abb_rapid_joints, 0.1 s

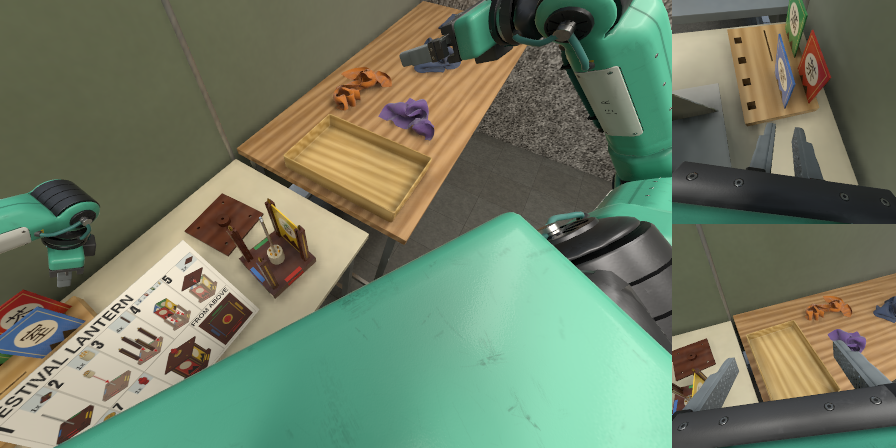R joints 17 71 23 142 -115 89 26, 470 -399 594, 85 1 -53, 14 -97 22, 110. L joints 92 43 -119 96 -111 95 152, 583 386 246, -5 61 -79, 100 9 1, 20. Torso joints 783. Base. Camera 117 -33 800, 47 -25 -84, -46 -89 0
T_ROB_R: MoveAbsJ [16.5,70.6,22.6,141.6,-114.6,89.0,26.2], vmax, fine, tool0;
T_ROB_R: g_MoveTo 110.0;
T_ROB_L: MoveAbsJ [92.0,42.7,-118.9,95.6,-110.8,95.2,152.0], vmax, fine, tool0;
T_ROB_L: g_MoveTo 20.1;
Set_torso [782.9];
Set_base [0.0,0.0,0.0];

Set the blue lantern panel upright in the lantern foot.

T_ROB_L: MoveAbsJ [90.7,46.9,-118.6,91.7,-109.8,94.7,152.1], vmax, fine, tool0;
Set_base [-0.1,-0.1,0.0];
